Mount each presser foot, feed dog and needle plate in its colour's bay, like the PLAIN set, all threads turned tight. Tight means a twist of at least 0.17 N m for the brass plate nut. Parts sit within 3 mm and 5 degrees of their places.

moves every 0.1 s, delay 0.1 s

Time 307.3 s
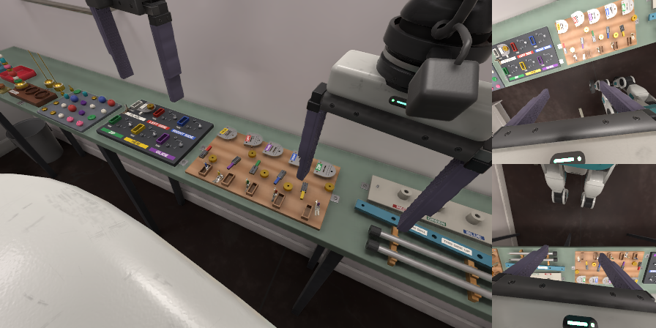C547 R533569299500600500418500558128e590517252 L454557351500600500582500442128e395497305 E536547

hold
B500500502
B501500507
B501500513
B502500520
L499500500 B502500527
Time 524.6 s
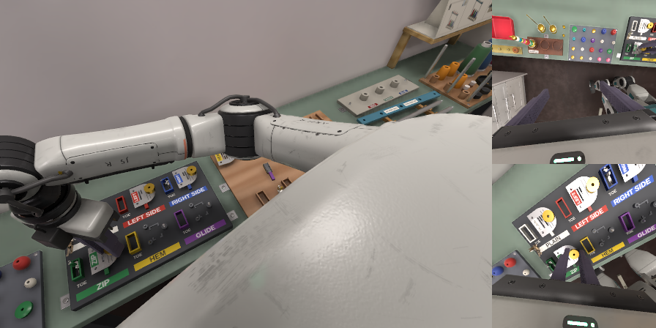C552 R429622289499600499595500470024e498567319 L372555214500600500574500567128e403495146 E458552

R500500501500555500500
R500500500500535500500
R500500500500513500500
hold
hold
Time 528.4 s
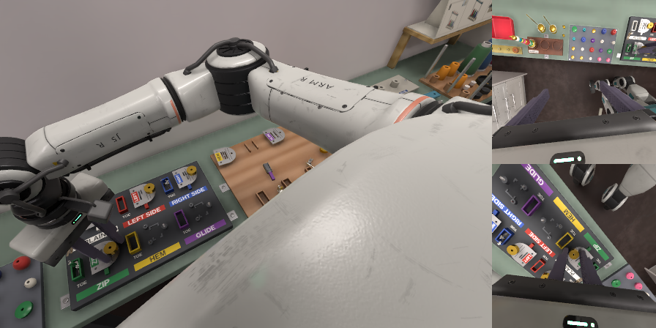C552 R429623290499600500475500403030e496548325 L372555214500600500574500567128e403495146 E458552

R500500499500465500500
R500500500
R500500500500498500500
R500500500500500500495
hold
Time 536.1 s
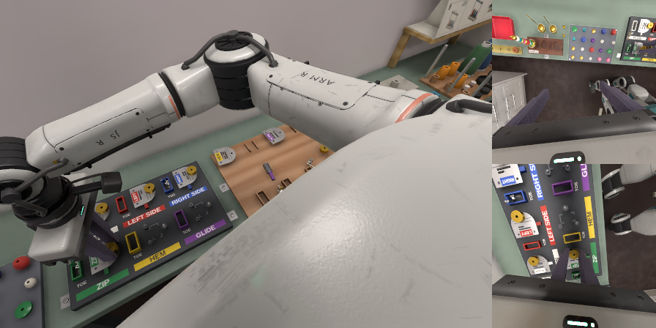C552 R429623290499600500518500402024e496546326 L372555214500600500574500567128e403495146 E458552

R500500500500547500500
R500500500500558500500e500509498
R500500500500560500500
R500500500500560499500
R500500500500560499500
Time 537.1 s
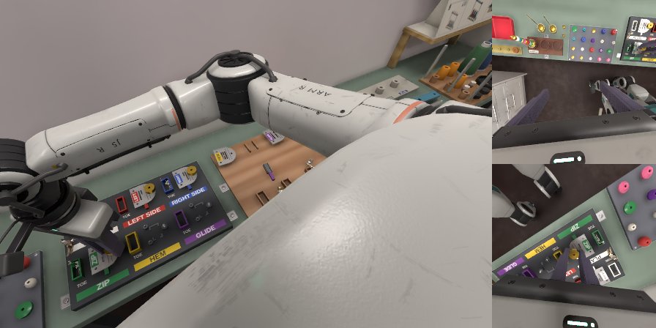C552 R429623290500600501404500528023e496552324 L372555214500600500574500567128e403495146 E458552

R500500500500560500500
R500500500500560500500
R500500500500560500500
R500500500500560500500e501511497
R500500500500560500500
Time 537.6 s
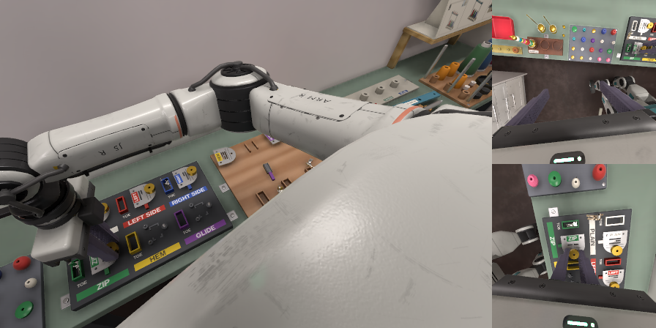C552 R430623290501600500484500599023e496556324 L372555214500600500574500567128e403495146 E458552

R499500500500560500500
R499500500500560500500
R499500500500560500500
R499500500500560500500
R499500500500560500500
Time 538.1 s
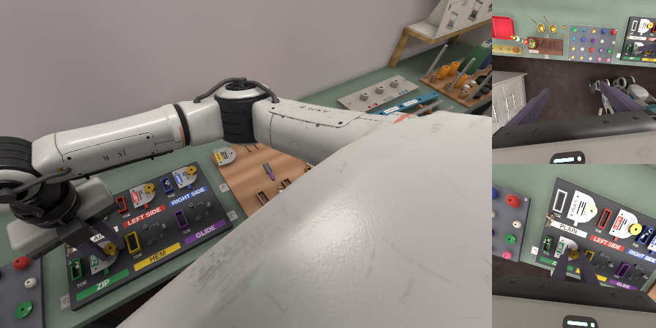C552 R429623289500600499582500557023e497561322 L371555214500600500574500567128e403495146 E458552

R500500500500560500500e501514494
R500500500500559500500
R500500500500559500500
R500500500500560500500
R500500500500556500500
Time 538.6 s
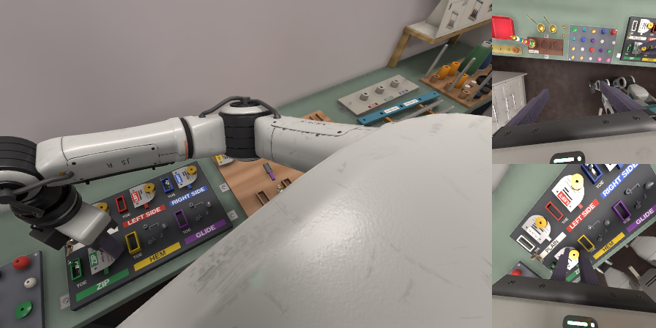C552 R429623289499600499587500451023e498568319 L372555214500600500574500567128e403495146 E458552

R500500500500535500500
hold
R500500500500502500500
hold
hold
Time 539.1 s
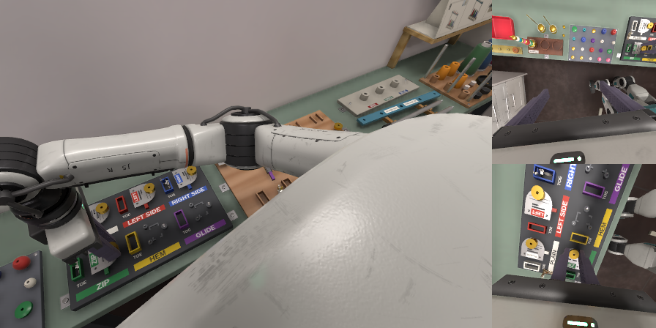C552 R429623289499600500559500419023e498571317 L372555214500600500574500567128e403495146 E458552

R500500500500500500510
R500500500500500500506
hold
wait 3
R500500500500496500500
R500500500500475500500
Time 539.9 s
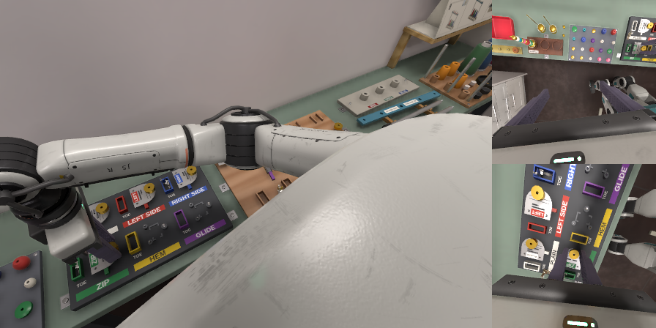C552 R429623289499600500559500419029e498571317 L372555214500600500574500567128e403495146 E458552

R500500500500452500500
R500500500500442500500
R500500501500441500500
R500500501500441500500
R500500500499440500500
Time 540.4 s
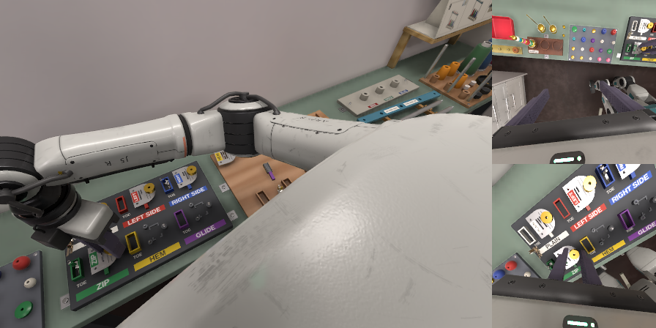C552 R429623290500600499599500488029e498565320 L372555214500600500574500567128e403495146 E458552

R500500500500440500500e498491503
R500500500500440500500
R500500499500440500500
R500499500500444500495
R501499500500465500500
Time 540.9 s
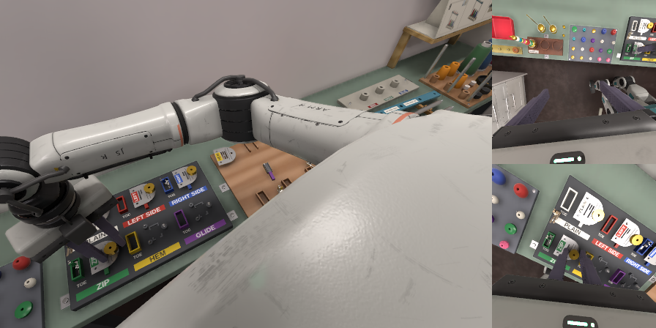C552 R429623290501600500554500584029e497560322 L372555214500600500574500567128e403495146 E458552

R500500500
hold
R500501500499500500495
hold
R500500500500504500495
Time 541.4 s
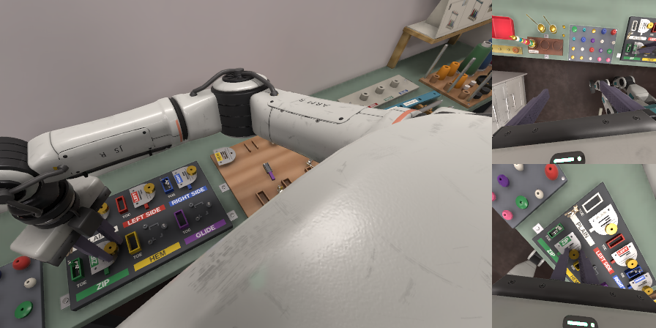C552 R429623290501600500526500597024e497558323 L372555214500600500574500567128e403495146 E458552

R500500500500525500500
R500500500500547500500
R500500500500557500500
R500500500500558500500e502513495
R500500500500559500500
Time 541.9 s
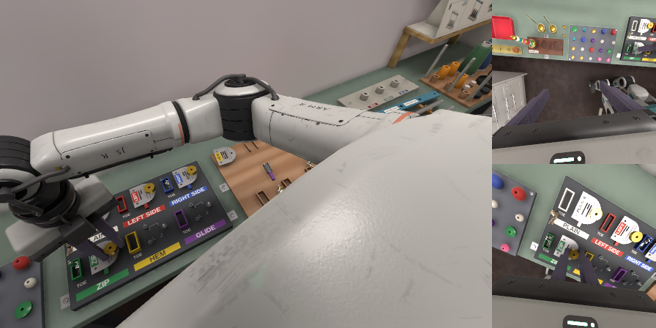C552 R429623290500600499575500567024e497561322 L372555214500600500574500567128e403495146 E458552

R500500500500559500500
R500500500500560500500
R500501500500556500500
R500501500500536500505
R500501500500514500500
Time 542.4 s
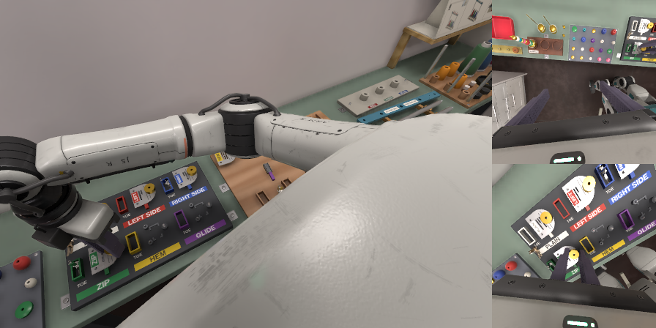C552 R429623290499600499595500467025e498567320 L372555214500600500574500567128e403495146 E458552

hold
hold
hold
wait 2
R500501500500501500510
R500501500500501500507
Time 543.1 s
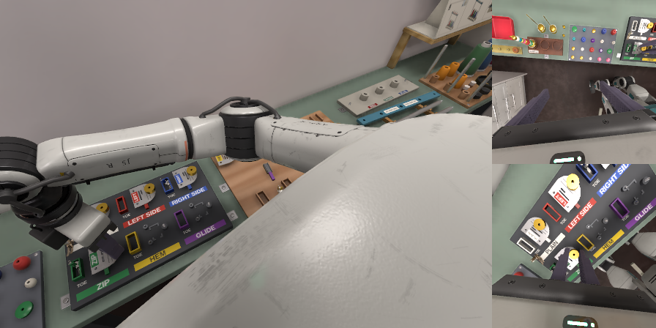C552 R429623290499600499590500457024e498568319 L372555214500600500574500567128e403495146 E458552

hold
hold
hold
hold
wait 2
R500494500
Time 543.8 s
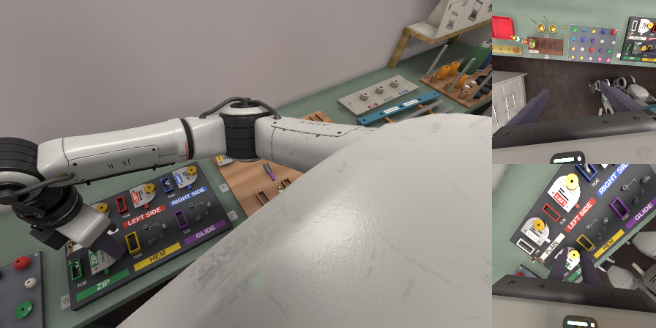C552 R429623289499600499590500456031e498568319 L372555214500600500574500567128e403495146 E458552

R501488501
R505481503499500500500
R513478507497501501486e512487518
R528484515494502503500e531493528
R542494523492503504500
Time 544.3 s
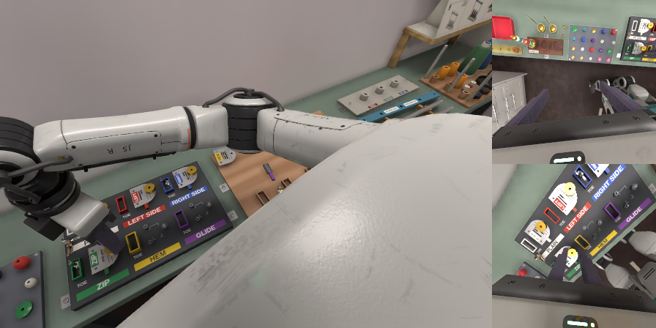C552 R432616291498600497589500455031e500565323 L372555214500600500574500567128e403495146 E458552

R552499527490504504500
R556500529490504505500
R558500530490504505500
R558500530489504505500
R557500530489503505500
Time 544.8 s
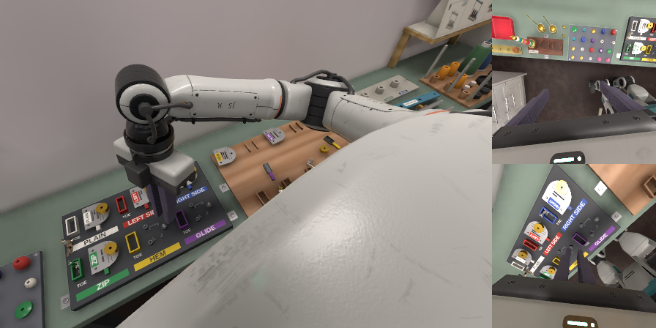C552 R459614305487597481586501449017e538568337 L372555214500600500574500567128e403495146 E458552

R557500530490503505500
R557499530490504506500
R557498531490504506500
R558499531490504506500
R557499531490504506500
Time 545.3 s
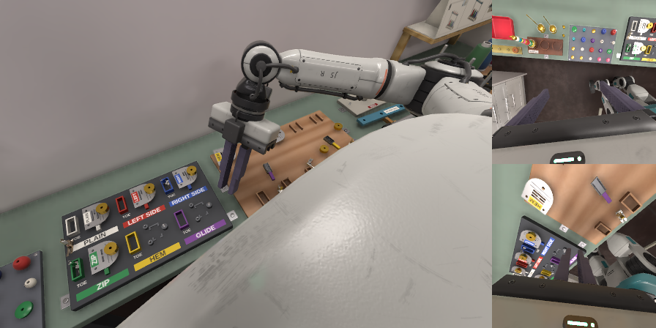C552 R490613322474590464582501443017e581557333 L372555214500600500574500567128e403495146 E458552

R557501531491504507500
R557504532491504507500
R557506532491503507500
R555507530491503507500
R549508527492503507500
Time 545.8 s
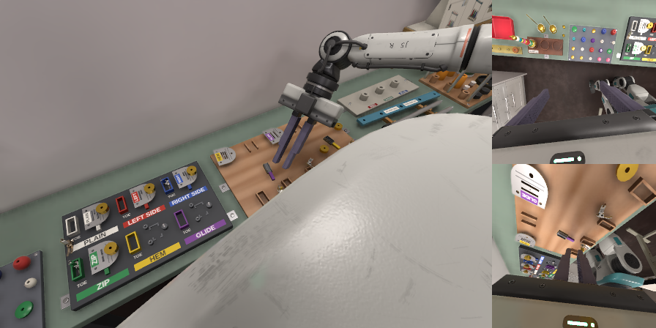C552 R521615339460578452577500437017e600537323 L372555214500600500574500567128e403495146 E458552

R542508522493502506500
R527506514496501503500
R514504507498501501500
hold
hold
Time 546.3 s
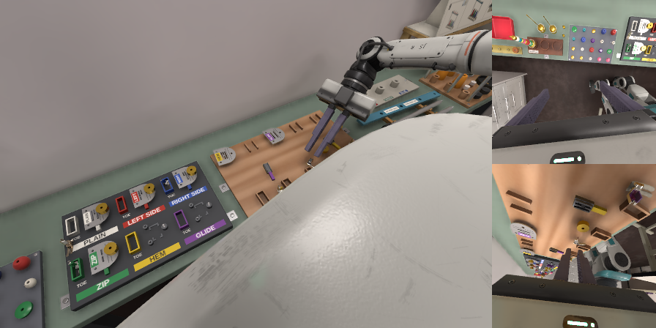C552 R540618349451568446574501433017e600539323 L371555214500600500574500567128e403495146 E458552

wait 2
R500500500
hold
R500501500
R500502500
R500506500
